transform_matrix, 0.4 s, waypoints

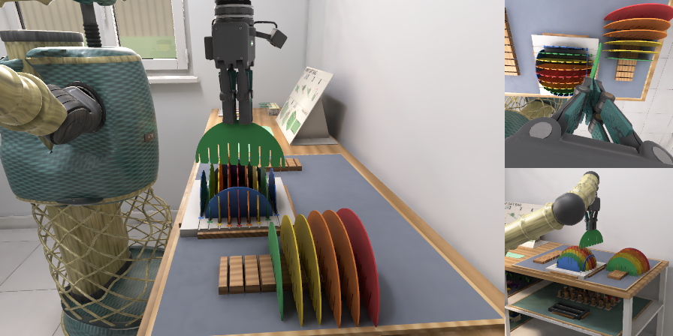R 625 -361 249, 1 0 -100, 6 -100 0, 2. Camera 781 -879 364, -22 90 -38, 97 24 -1
matrix: 0.998 0.061 0.010 0.625 0.061 -0.998 -0.004 -0.361 0.009 0.005 -1.000 0.249; gripper: 0.002

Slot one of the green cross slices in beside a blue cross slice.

matrix: 0.956 0.294 0.005 0.614 0.294 -0.956 -0.001 -0.339 0.005 0.003 -1.000 0.234; gripper: 0.000
